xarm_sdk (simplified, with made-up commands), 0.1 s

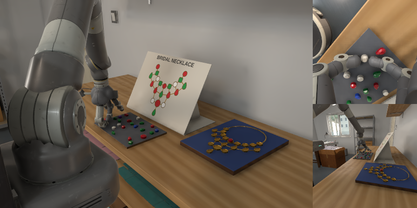R 444 475 816, 5 4 -100, 79 61 7, 15, tips 0 -20 158, 30 119 162, 0 18 160, -30 122 159. Camera -102 -517 1324, 60 71 -36, 76 -65 -3
arm.set_servo_cartesian([444.3, 474.6, 815.7, 176.2, -0.1, 127.6])
arm.set_gripper_position(84)
arm.move_thumb(0.0, -20.4, 157.8)
arm.move_index(30.3, 118.7, 162.2)
arm.move_middle(0.0, 17.9, 160.2)
arm.move_ring(-30.3, 122.1, 159.4)

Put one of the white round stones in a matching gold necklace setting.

arm.set_servo_cartesian([444.5, 474.5, 815.3, 176.2, 0.0, 127.6])
arm.set_gripper_position(77)
arm.move_thumb(0.0, -18.0, 157.7)
arm.move_index(30.3, 124.2, 156.6)
arm.move_middle(0.0, 15.4, 160.1)
arm.move_ring(-30.3, 125.2, 156.4)
